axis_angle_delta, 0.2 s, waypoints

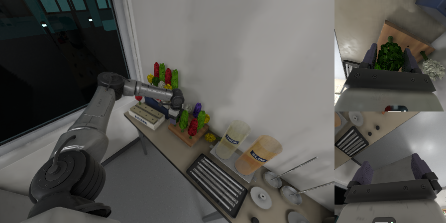R 550 -204 401, 0 0 -100, 0 -100 0, 94. L 454 524 115, 0 -1 -100, 82 57 0, 59. Base. Head 66 45. Camera 193 74 697, 29 64 -71, 91 -41 0

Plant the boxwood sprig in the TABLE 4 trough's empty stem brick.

left position: 0.0 0.0 -0.8; rotation: 0.24 -0.97 0.03 0.1; gripper: 5.1
base: 0.0 0.0 0.0
